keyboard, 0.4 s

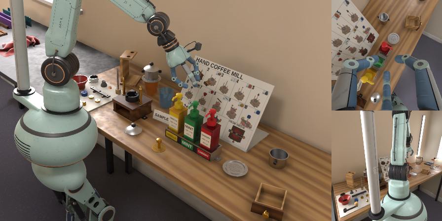R 118 704 1325, 52 84 -15, -62 26 -74, 43, tips 0 -29 146, 26 15 146, -25 15 146. Base. Camera 1036, 1 53 85, 100 -3 0

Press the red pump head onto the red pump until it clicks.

> a10 r4 w2 l2
